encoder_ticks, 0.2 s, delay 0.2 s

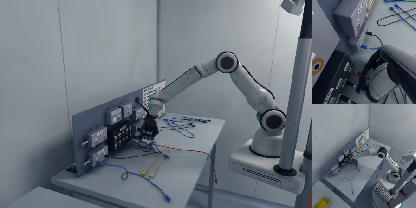R joints -28 35 93 -41 42 126, 712 289 892, 32 50 -80, 27 -86 -43, 0, tips 27 51 154, 26 78 156, 9 64 89, -15 62 79, -31 59 72. Torso joints 517. Base. Camera -225 1230 1471, 62 -74 -26, -77 -64 1
1731,2444,3111,1576,2527,3484,0,27,51,154,26,78,156,9,64,89,-15,62,79,-31,59,72,517,0,0,2048

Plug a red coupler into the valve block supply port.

1746,2472,3056,1632,2564,3359,0,28,59,150,27,72,153,9,64,89,-14,61,79,-31,59,72,517,0,0,2048
